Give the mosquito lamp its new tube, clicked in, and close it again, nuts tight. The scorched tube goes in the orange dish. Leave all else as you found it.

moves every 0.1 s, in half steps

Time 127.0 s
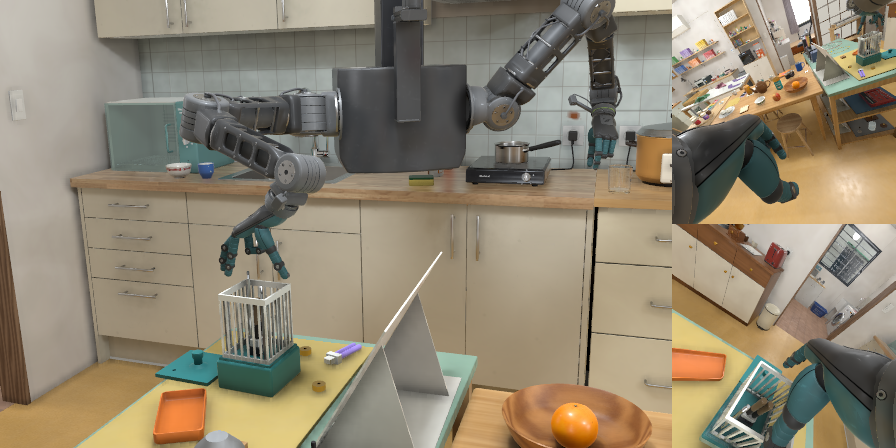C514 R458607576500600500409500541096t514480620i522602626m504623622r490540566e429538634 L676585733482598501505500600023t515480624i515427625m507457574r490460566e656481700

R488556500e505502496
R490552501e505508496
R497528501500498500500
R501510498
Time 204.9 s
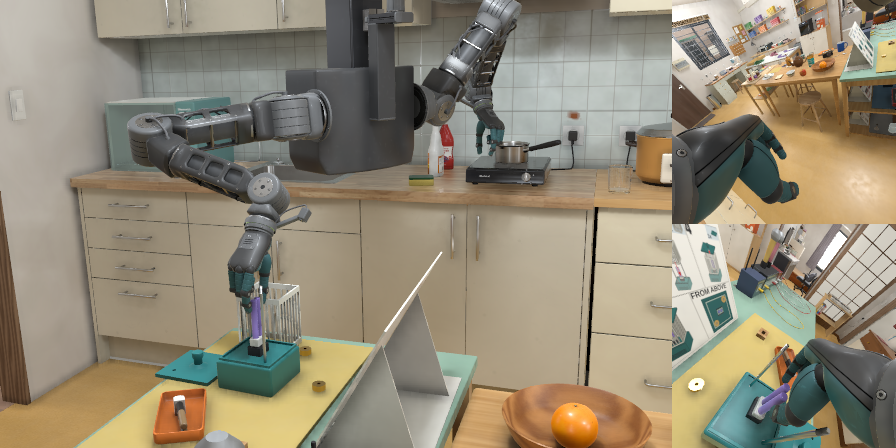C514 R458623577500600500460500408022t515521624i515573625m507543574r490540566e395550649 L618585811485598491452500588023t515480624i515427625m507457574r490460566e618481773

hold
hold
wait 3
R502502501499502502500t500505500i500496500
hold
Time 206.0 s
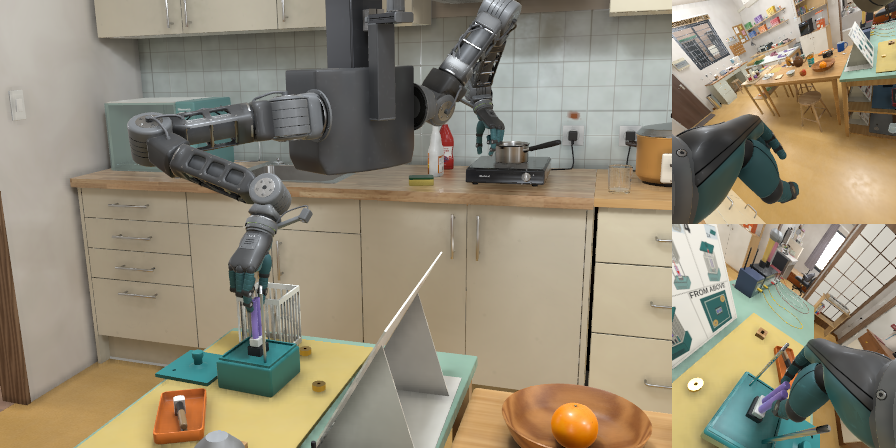C514 R458623577499600500459500409012t515528625i515568625m507543574r490540566e395550648 L618585811485598491452500588023t515480624i515427625m507457574r490460566e618481773

Rt501504499i501496499
Rt501513496i502487496m500500498r500500498
Rt502522492i503479493m500500497r500500497
Rt503525491i504477492m500500497
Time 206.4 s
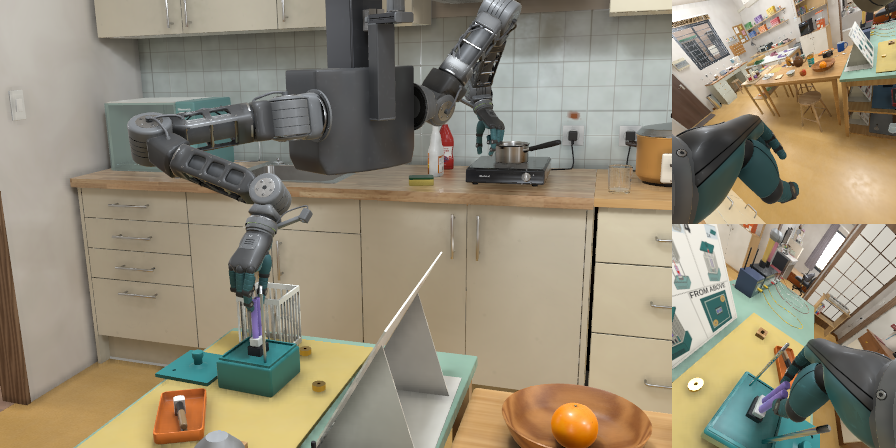C514 R458623577499600500459500409009t515530624i515566625m507543572r490540564e395550648 L618585811485598491452500588023t515480624i515427625m507457574r490460566e618481773

Ri504476492m500500497r500500497
Rm500500497r500500497
Rm500500497
Rt502524491i503476491m500500497r500501497
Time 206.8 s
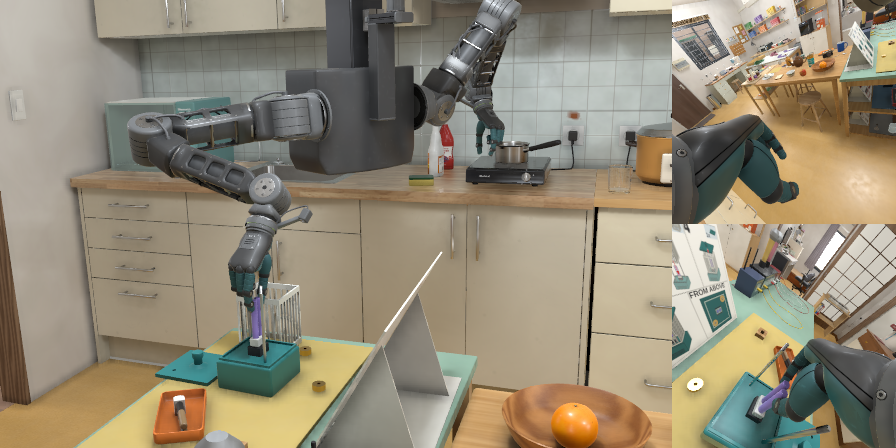C514 R458623577499600500459500409009t516530624i516566625m507543568r490540560e395550648 L618585811485598491452500588023t515480624i515427625m507457574r490460566e618481773

R500502500
R500506500m500500497r500501497
R500510500
R500514500
R499516502m500501498r500501498
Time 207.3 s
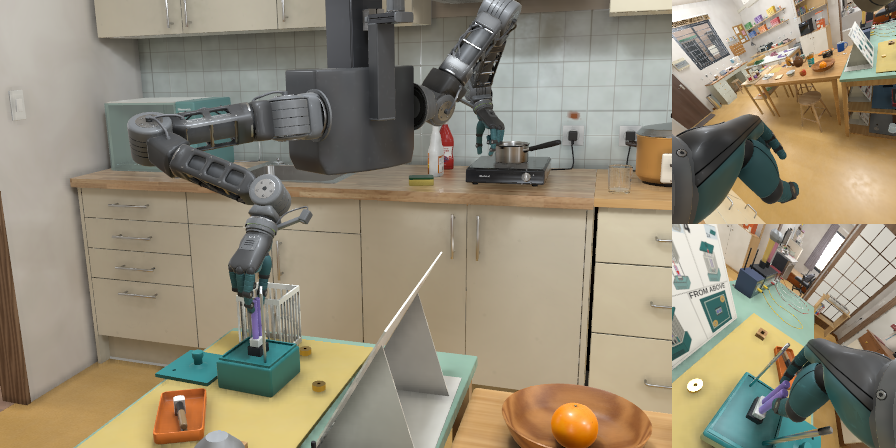C514 R458624577500600499459499409009t515530624i516566625m507543565r490541557e395549648 L618585811485598491452500588023t515480624i515427625m507457574r490460566e618481773

R500518504
R500520504
hold
R498518503
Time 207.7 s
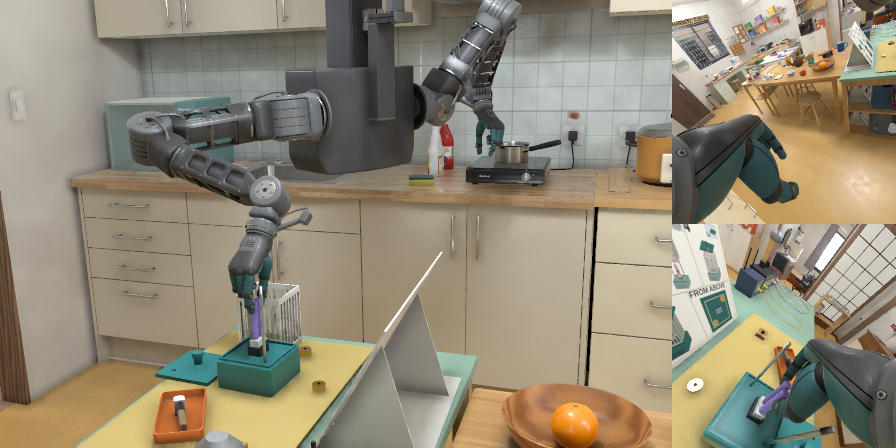C514 R458624577500600499459499409010t515529624i516565625m507544563r490542556e396549648 L618585811485598491452500588023t515480624i515427625m507457574r490460566e618481773

hold
hold
R500512504
R500506504
R501500503
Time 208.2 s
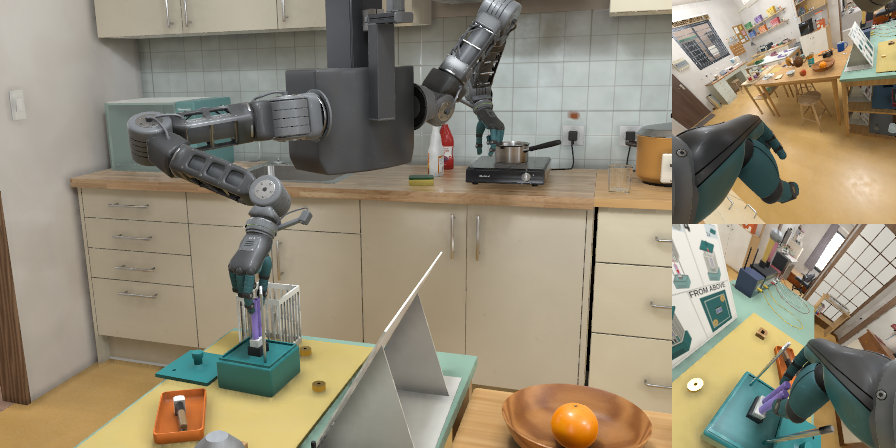C514 R458624577500600499459499409010t515529624i517565625m507544563r490542556e395549648 L618585811485598491452500588023t515480624i515427625m507457574r490460566e618481773

R499496502e500506504
R500496500
hold
Rt502522493i502480493m500501499r500501500
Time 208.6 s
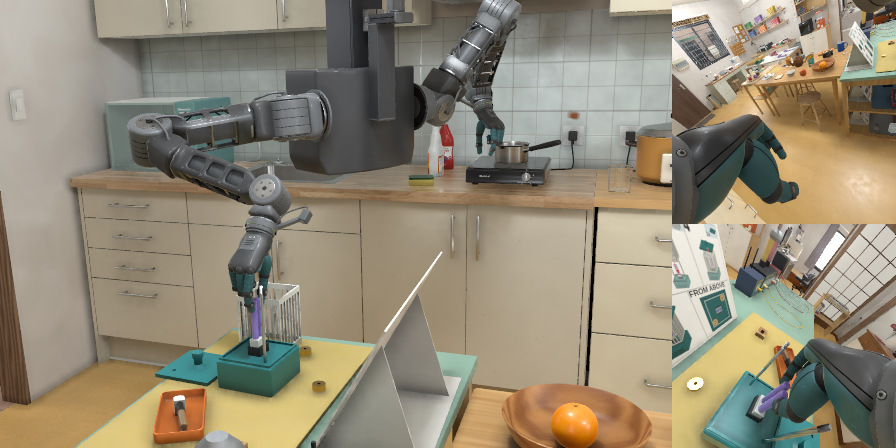C514 R458624577499600500459500409011t515529624i516565625m507545563r490543556e395550648 L618585811485598491452500588023t515480624i515427625m507457574r490460566e618481773

Rt501515496i501486496
Rt500511497i500491497
hold
Rt501512497
Ri502489498
Rt501513496i502488497
hold
Rt501514496i502488496
R499496497i502487496
Rt501515496
Ri502486496
Rt501516495
Rt501517495
Rt500509498i501493498
Rt500500501i499500500
Rt500498500i500502500
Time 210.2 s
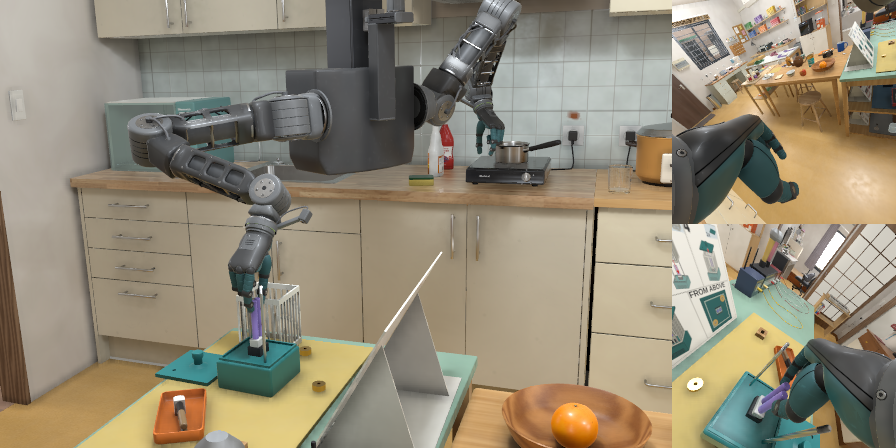C514 R458624577499600500459500409013t515527625i515566625m507545562r490543556e395550648 L618585812485598491452500588023t515480624i515427625m507457574r490460566e618481773

Rt500496500i500504500
Rt500492499i500508500m500499503r500499502
Rt500492499i500506500m500499506r500499505
Rt500495499i500504500r500499505
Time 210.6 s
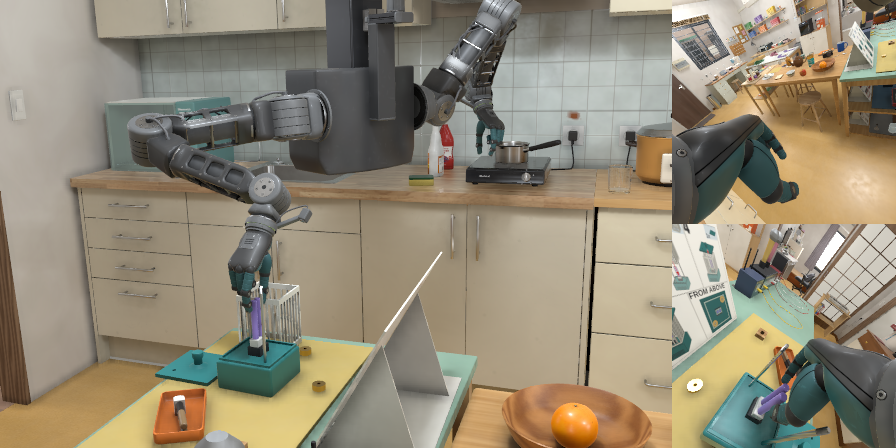C514 R458623577499600500459500409024t515520624i515573625m507544565r490542558e395550649 L618585811485598491452500588023t515480624i515427625m507457574r490460566e618481773

Rt500499500m500500506r500499505
Rm499500505r500499505
Rm499499505r500499504
Rr500499503
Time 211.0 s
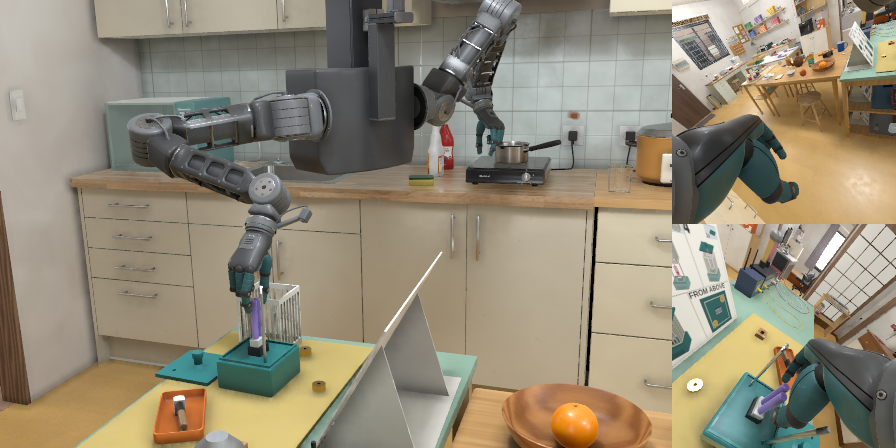C514 R458623577499600500459500409025t515519624i515574625m506544572r490541564e395550649 L618585811485598491452500588023t515480624i515427625m507457574r490460566e618481773

Rm500500502
hold
R500498500
hold
hold
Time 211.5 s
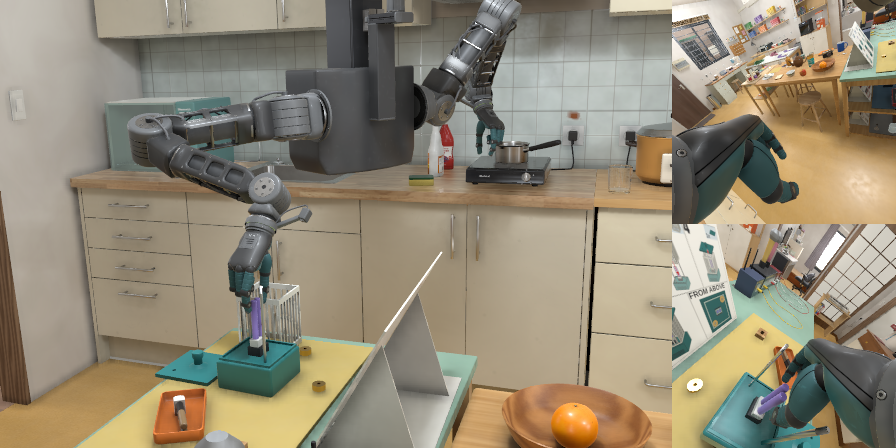C514 R458623577499600500459500409025t515519624i515574625m506544574r490540566e395550649 L618585811485598491452500588023t515480624i515427625m507457574r490460566e618481773

hold
hold
hold
R502502501
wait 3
R499476502
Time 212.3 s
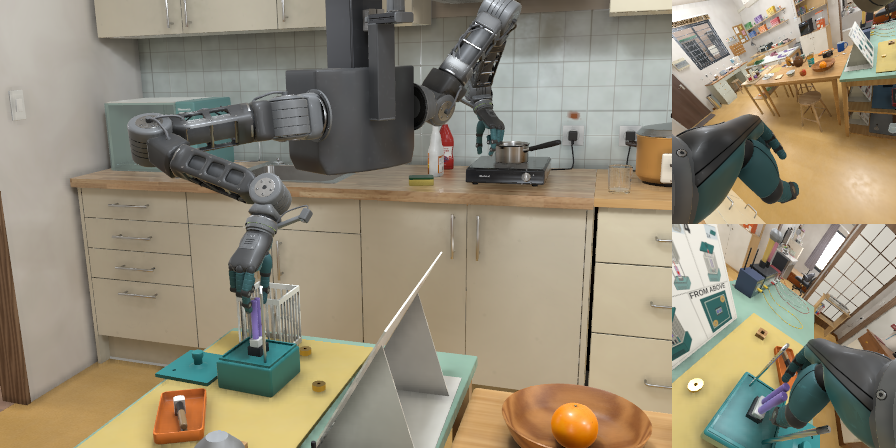C514 R458623577499600500459500409025t515519624i515574625m506544574r490540566e395550648 L618585811485598491452500588023t515480624i515427625m507457574r490460566e618481773

R500446500
R500416500e494510522
R504402500500502500500
R528406507500510500500
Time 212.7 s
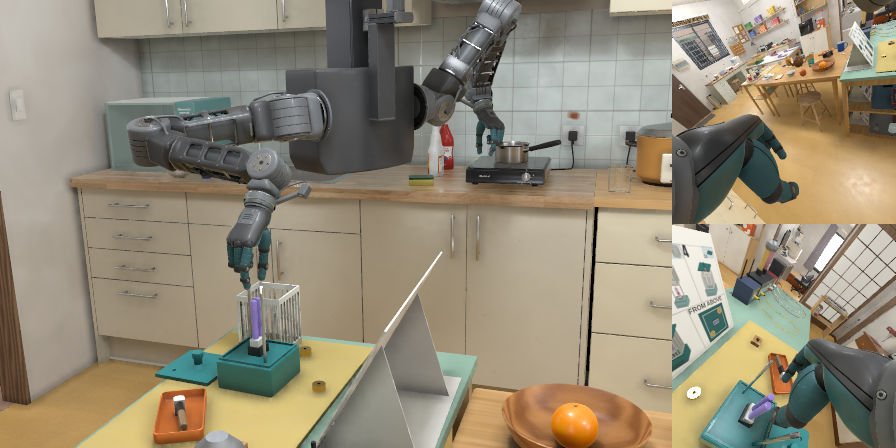C514 R458608577500600500458499409025t515519624i515574625m506544574r490540566e394551652 L618585811485598491452500588023t515480624i515427625m507457574r490460566e618481773

R557426513500520500500
R586458520500532500500
R600488527500540500500
R601506537502550501500
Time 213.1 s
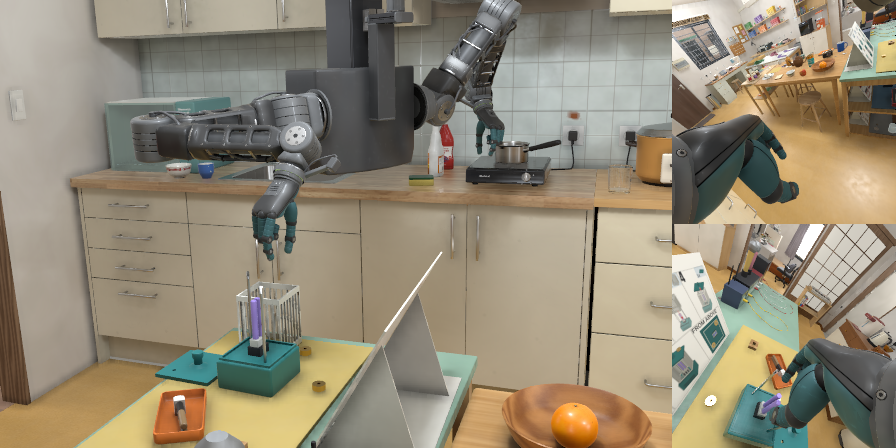C514 R473598581500600499441500419025t515519624i515574625m506544574r490540566e403547633 L618585811484598491452500588023t515480624i515427625m507457574r490460566e618481773

R592512545502558501500
R575514554502566501500e607466398
R559514558500568500500e600462422
R543512553499564502500e587460443
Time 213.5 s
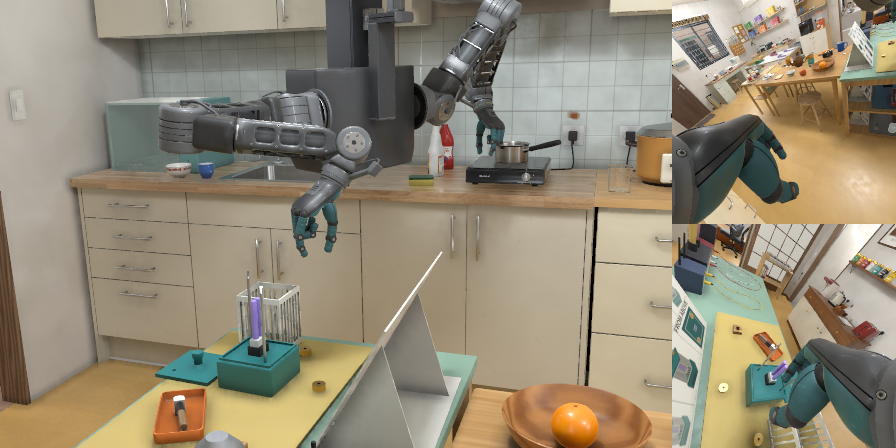C514 R490601592501600499412500452025t515519624i515574625m506544574r490540566e424539611 L618585811485598491452500588023t515480624i515427625m507457574r490460566e618481773

R532510544501554503500e563472461
R521508531502540501500e539488477
R514506520503526499500e526494487
R506504510
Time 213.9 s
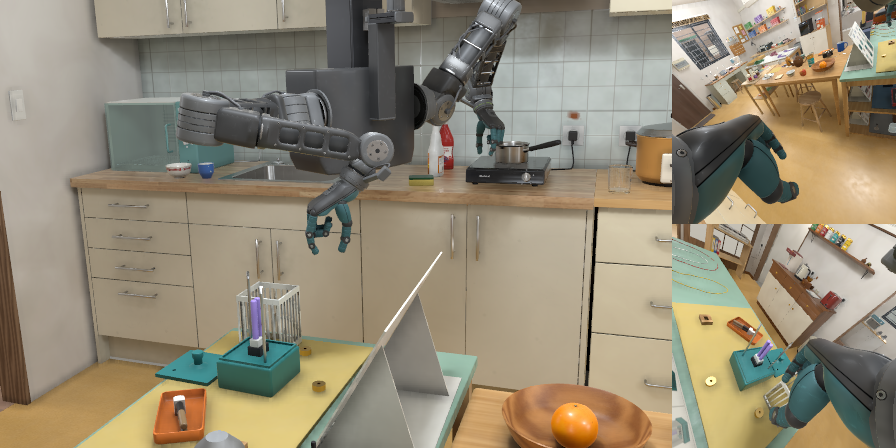C514 R495602599500600500402500481025t515519624i515574625m506544574r490540566e434536606 L618585811485598491452500588023t515480624i515427625m507457574r490460566e618481773

R502502504500504500500
hold
hold
B500500499
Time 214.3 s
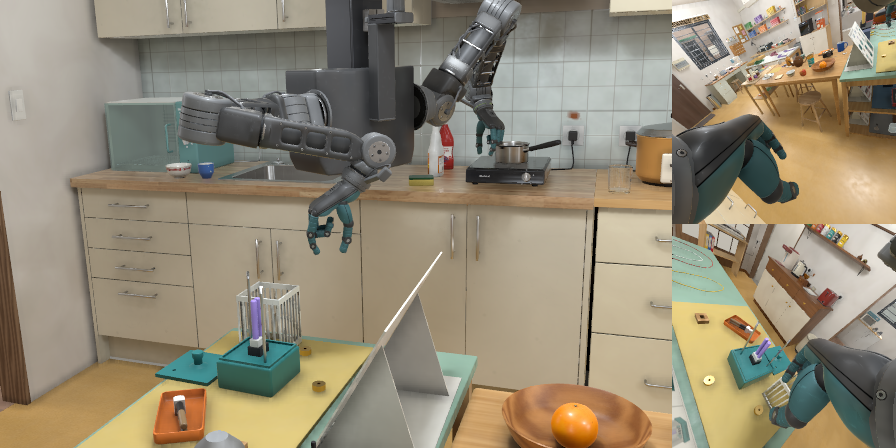C514 R495603599500600500402500482025t515519624i515574625m506544574r490540566e435535605 L618585811485598491452500588023t515480624i515427625m507457574r490460566e618481773

B502501493
B506504481
R501498498 B510507466
B515510453
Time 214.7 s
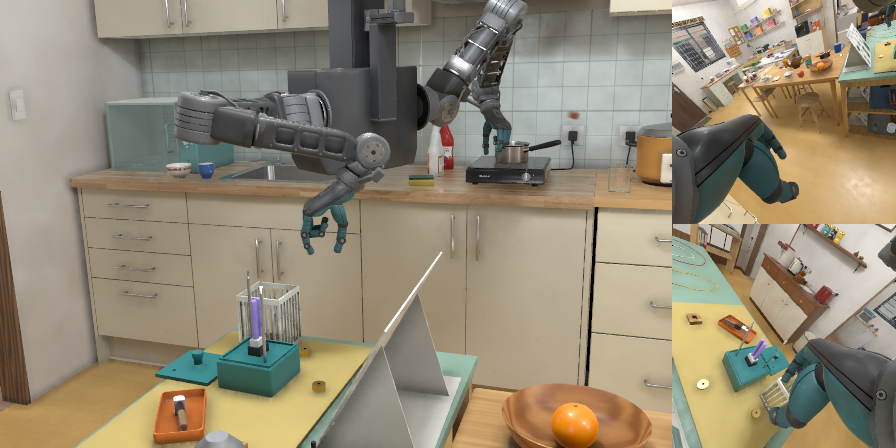C514 R491603599500600500401500487025t515519624i515574625m506544574r490540566e431535609 L625585805484598492456500590023t515480624i515427625m507457574r490460566e623481767

B518512441
B520515432
B521517426
B522519423
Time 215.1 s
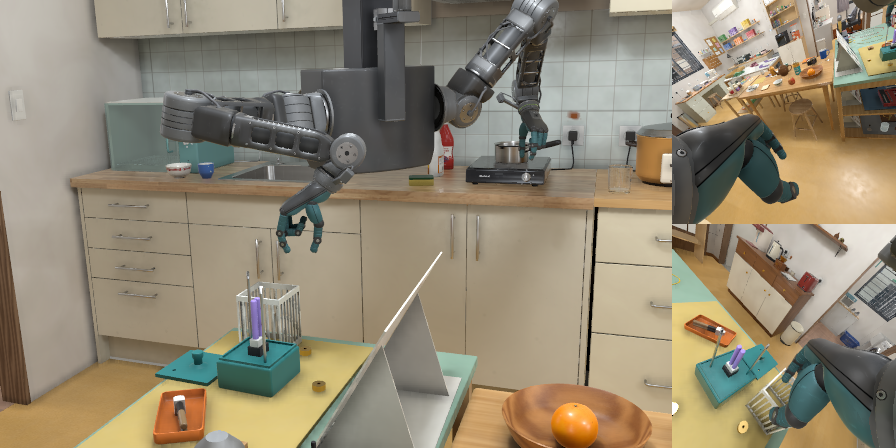C514 R478602603500600500400500506025t515519624i515574625m506544574r490540566e420535623 L647585780483598495474500597023t515480624i515427625m507457574r490460566e638481743

B521520422
B518521424
B516521430
B513519438
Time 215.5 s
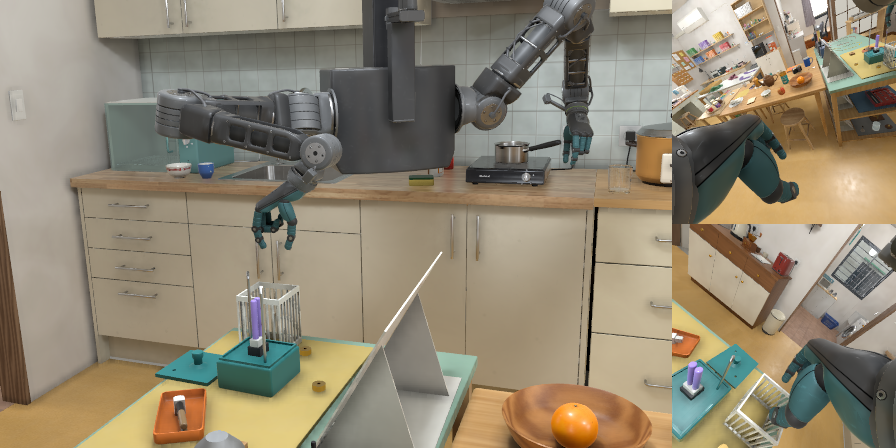C514 R465602612500600500404500527025t515519624i515574625m506544574r490540566e413535644 L668585749482598499495500600023t515480624i515427625m507457574r490460566e652481714

B510516448
B507512460
B505508473
hold
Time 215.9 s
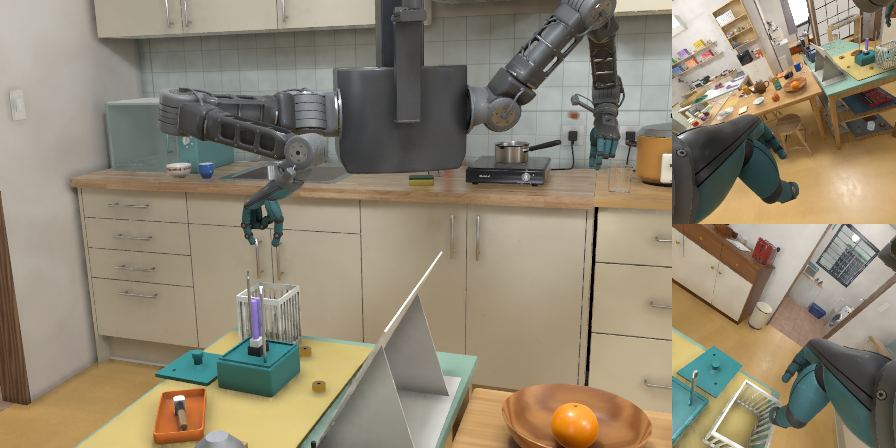C514 R458602619500600500408500539025t515519624i515574625m506544574r490540566e411535657 L677585730482598501508500600023t515480624i515427625m507457574r490460566e656481697

hold
hold
hold
hold
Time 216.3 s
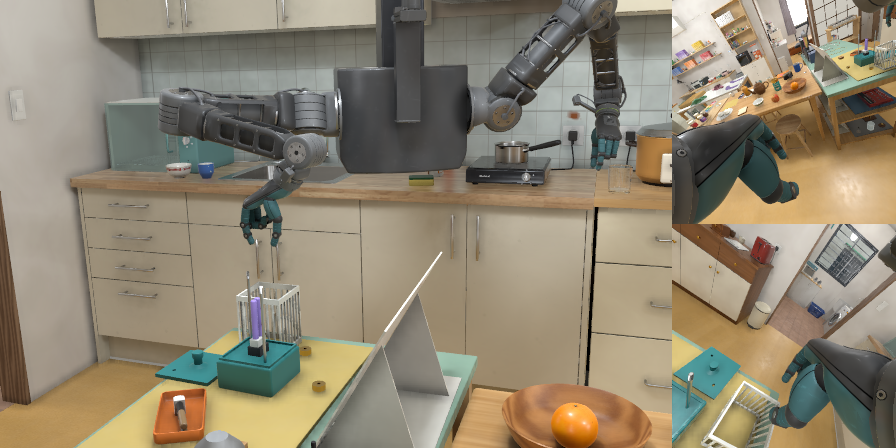C514 R458602619499600500408500539025t515519624i515574625m506544574r490540566e411535658 L677585729482598501508500600023t515480624i515427625m507457574r490460566e656481697

hold
hold
Ri500502501
Rt500494501i501509502m500500510
Rt500483502i503518502m499507530
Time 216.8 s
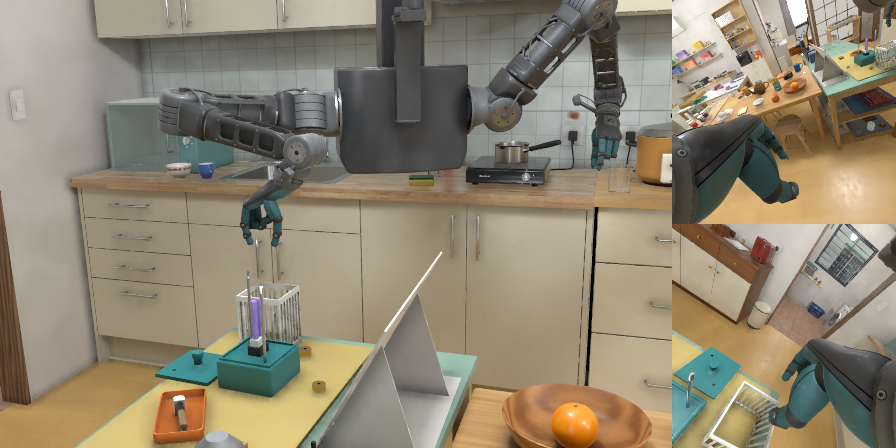C514 R458602619499600500408500539031t514516625i516580627m506543581r490540566e411535658 L677585729482598501508500600023t515480624i515427625m507457574r490460566e656481697

Rt500474499i506525499m498535546
Rt501476497i506519498m500555538
Ri505513497m501551519
Rm502531503
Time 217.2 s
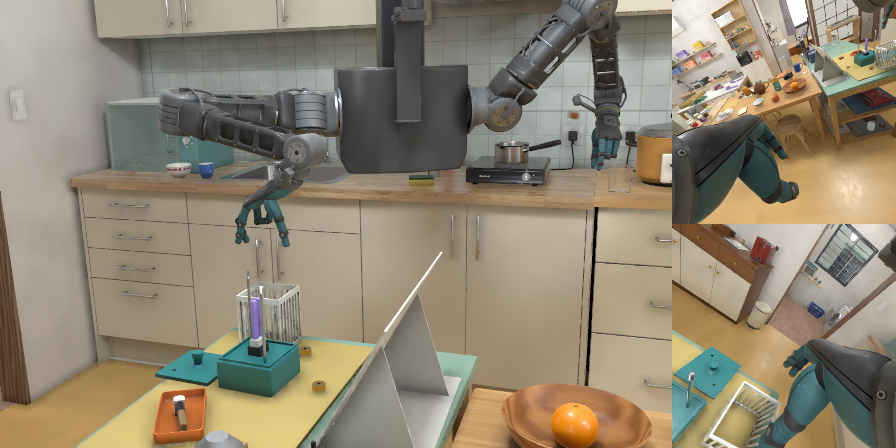C514 R458602619499600500408500539096t515489623i523604625m505598626r490540566e411535658 L677585729482598501508500600023t515480624i515427625m507457574r490460566e656481697

Rm501513500
hold
hold
hold
Rt500498499i499509496m498509498
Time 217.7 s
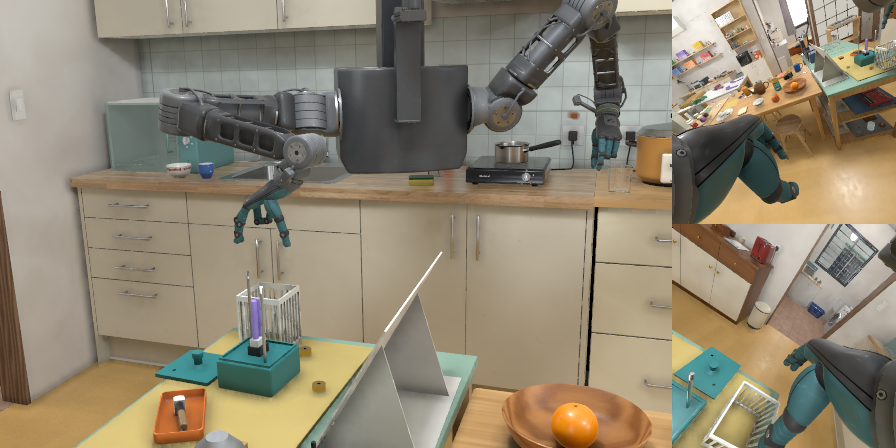C514 R458602619499600500408500539096t515488623i523606624m506606625r490540566e411535658 L677585729482598501508500600023t515480624i515427625m507457574r490460566e656481697

Rt499492497i499508496m498511497
Ri500508496m498511497
Ri501509495m499507498
Ri501510495
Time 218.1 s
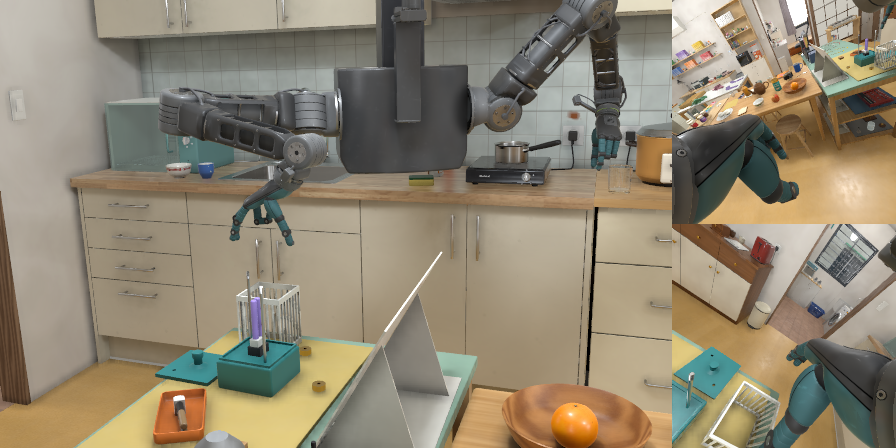C514 R458602619499600500408500539096t514480620i523618618m504619622r490540566e411535658 L677585729482598501508500600023t515480624i515427625m507457574r490460566e656481697

Rm500503500
Ri500505497m500503500
Rm500503500
hold
hold
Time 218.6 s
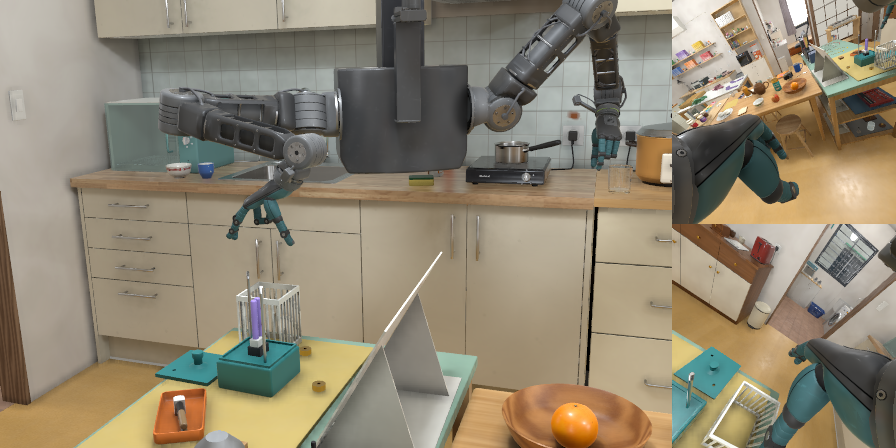C514 R458602619499600500408500539096t514480620i523625615m504624622r490540566e411535658 L677585729482598501508500600023t515480624i515427625m507457574r490460566e656481697

R503530499
R504562498500498500500
R506578497
R506578497
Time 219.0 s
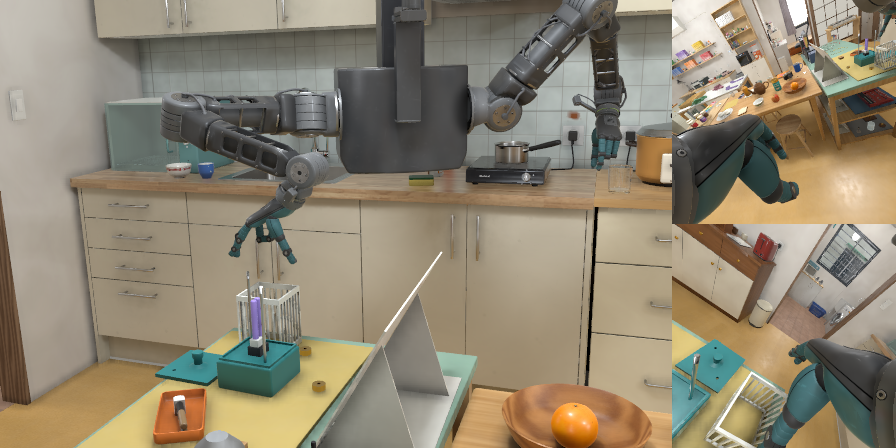C514 R459614619499600500408499538096t514480620i523625615m504624622r490540566e413538655 L678585729482598501508500600023t515480624i515427625m507457574r490460566e656481697

R505578496500498500500
R505574499498496499500
R503560499e517512480
R503546499
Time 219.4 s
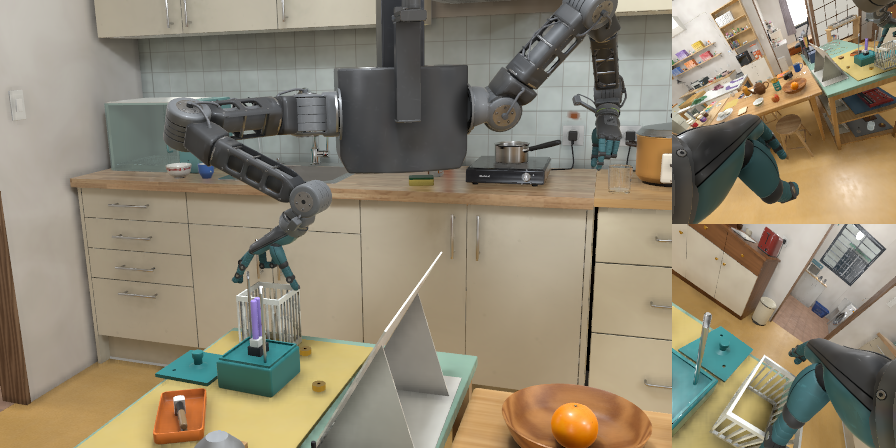C514 R460629618499600500407500537096t514480620i523625615m504624622r490540566e416542650 L678585729482598501508500600023t515480624i515427625m507457574r490460566e656481697

R501528498
R500516500501500498500
hold
hold
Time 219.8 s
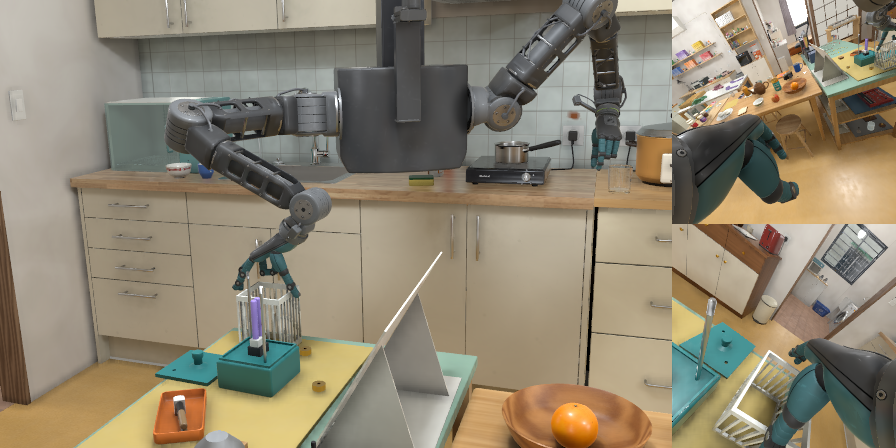C514 R460632618500600500407500537096t514480620i523625615m504624622r490540566e417543648 L677585729482598501508500600023t515480624i515427625m507457574r490460566e657481697

R500500500
hold
Rt501512505i500483509m503478504
Ri500477511
R500502500m502483502
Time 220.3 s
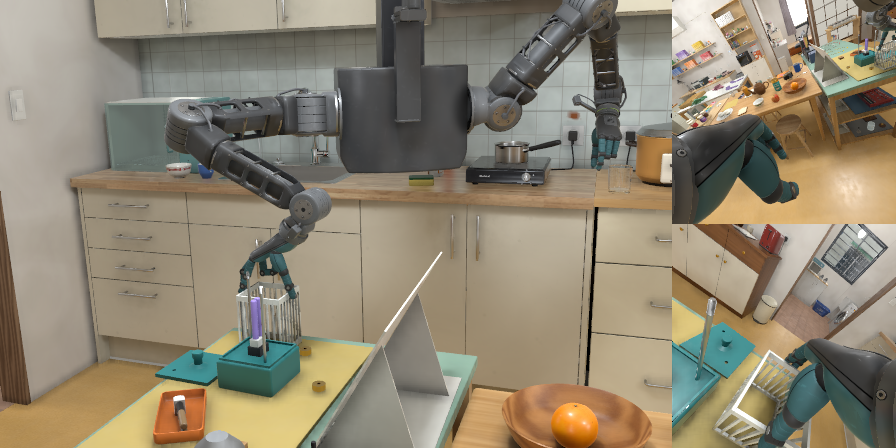C514 R460632618500600500407500537096t515488623i523608623m506606625r490540566e417543649 L677585729482598501508500600023t515480624i515427625m507457574r490460566e657481697

Rt500499500m500499500
Rt500506502i500497501m500498500
Rt500513504i500495502m500496501r500500498
Rt500519504i500493502m500493501r500500497
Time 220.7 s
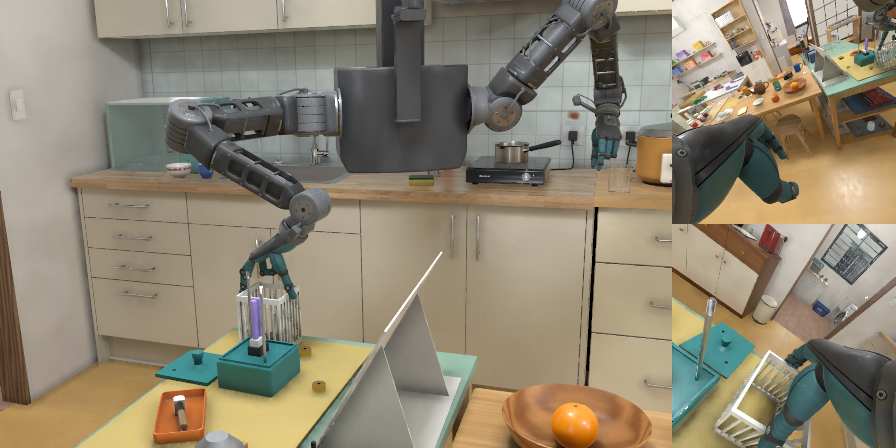C514 R460632618500600500407500537096t515489623i524608623m506606625r490540565e417543649 L677585729482598501508500600023t515480624i515427625m507457574r490460566e657481697

Rt500517504
Rt500515503i500491503m500492501r500500497
Rr500500497
hold
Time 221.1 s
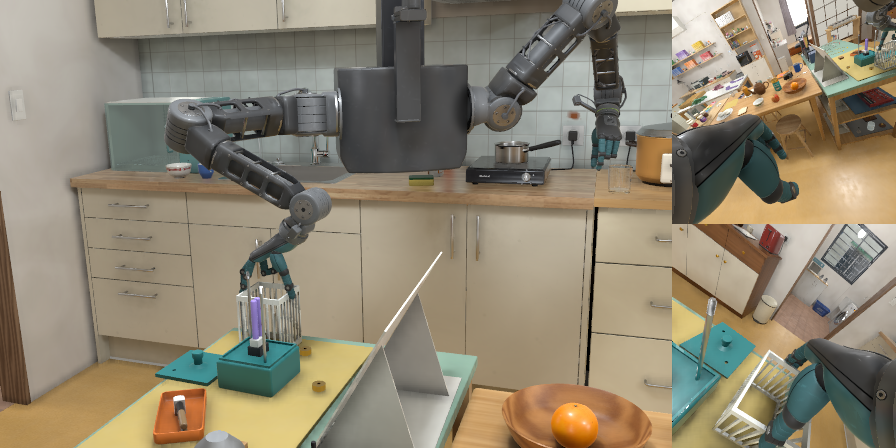C514 R460632618500600500407500537096t515490624i524608623m506606625r490540561e417543648 L677585729482598501508500600023t515480624i515427625m507457574r490460566e657481697

Rr500501497
hold
hold
Rt501514503r500501498
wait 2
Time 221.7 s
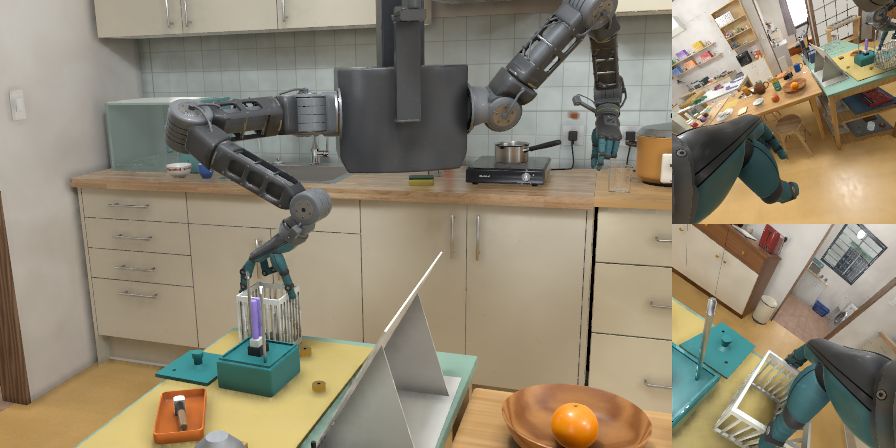C514 R460632618500600500407500537096t515490623i524608624m506606625r490542557e417543648 L677585729482598501508500600023t515480624i515427625m507457574r490460566e657481697

R500470500r500501499
R500434500
R499398497
R499382497
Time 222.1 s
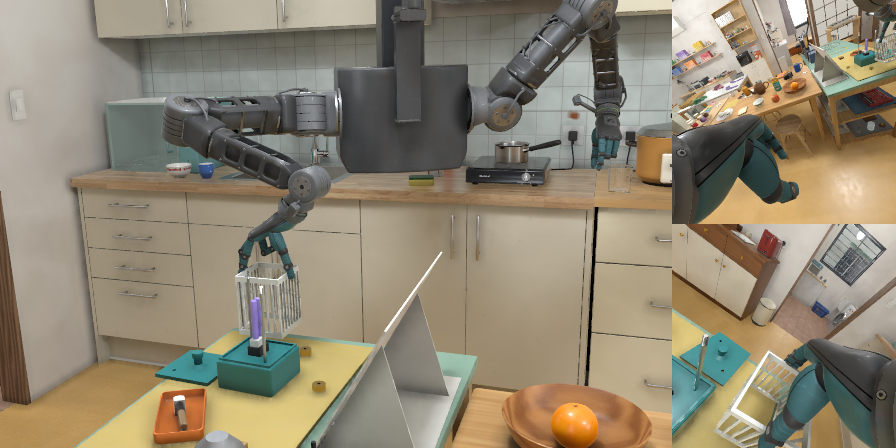C514 R460617618500600500407500537096t516489624i524607624m507605626r490543556e414540652 L677585729482598501508500600023t515480624i515427625m507457574r490460566e657481697

R501384498
R500394500e494462518
R500398496501500503500e504436509
R499394486e511414509
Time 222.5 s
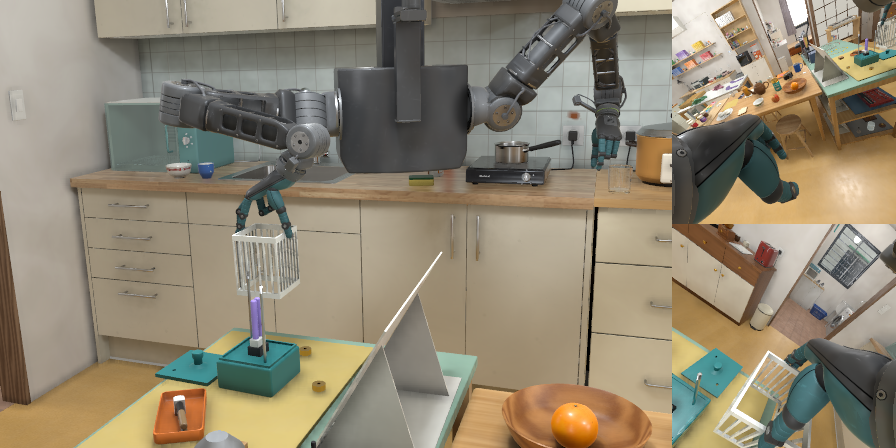C514 R460595617500600500407500536096t516489624i524607624m507605626r490543556e412531656 L677585729482598501508500600023t515480624i515427625m507457574r490460566e657481697

R498394471t500515503i499493502m500492501e519408507
R498400448500502500500e529414498
R497412422500504500500e541426482
R497442396500504500500e553446462
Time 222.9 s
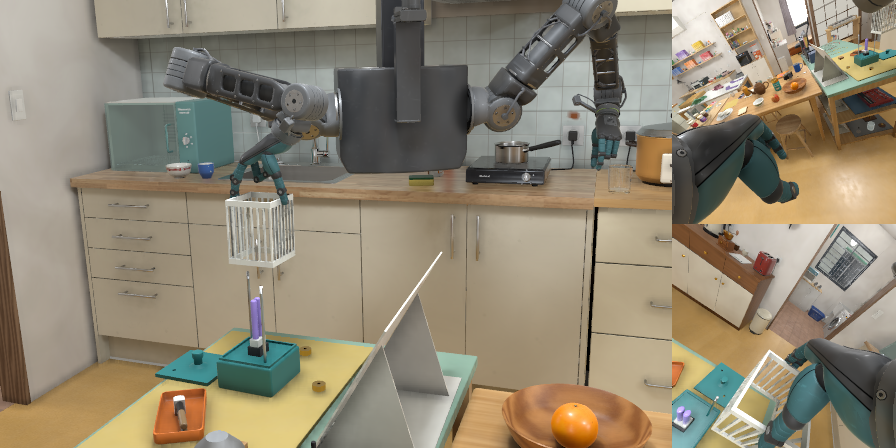C514 R459575605500600500408500538096t516490624i523607624m507605626r490543556e418514656 L677585729482598501508500600023t515480624i515427625m507457574r490460566e656481697

R499472381500504500500e560468445
R498494378e563486437
R499502388497502501500e558496441
R498504417497502501500
